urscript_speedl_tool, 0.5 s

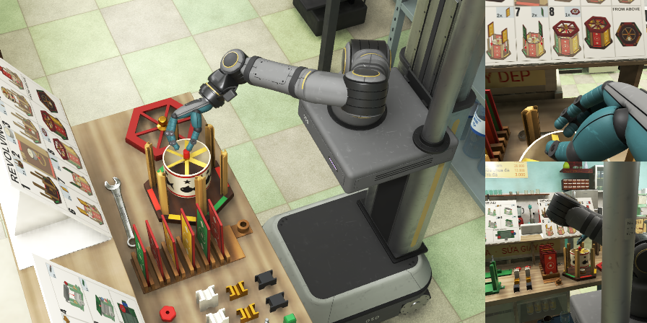R -115 1321 1094, -8 70 -71, -100 -5 7, 15, tips 13 27 104, 17 54 105, 3 55 105. Base. Camera 1507, 1 78 62, 100 -1 0

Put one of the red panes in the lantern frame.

speedl(in_tool([0.153, 0.078, 0.149, 0.28, -0.07, -0.38]), a=5)
rq_move(208)
set_thumb([-0.001, -0.010, 0.003])
set_index([0.000, 0.004, 0.001])
set_middle([0.001, 0.001, 0.002])
set_base([0.000, 0.000, 0.000])
